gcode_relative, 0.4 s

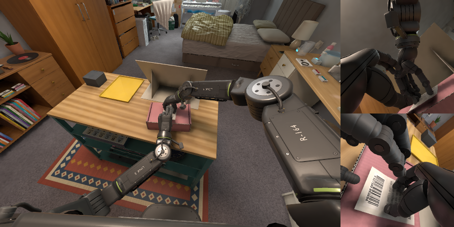R 592 30 887, 0 1 -100, 36 93 1, 33, tips 12 15 105, 17 60 106, 3 62 105, -10 60 102, -23 62 92. L 528 30 928, 91 -1 -41, -41 0 -91, 53, tips 12 -6 105, 20 -72 105, 5 -72 105, -8 -33 55, -18 -33 50. Base. Camera 115 6 1405, 66 3 -75, 5 -100 0

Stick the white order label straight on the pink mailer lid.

T1 G91 G1 X0.0 Y0.0 Z0.0 A0.0 B0.0 C0.0 S22.2
T1 M100 (thumb) 0.5 1.5 -0.2
T2 G91 G1 X1.1 Y-0.6 Z-0.7 A0.0 B0.0 C0.0 S53.0
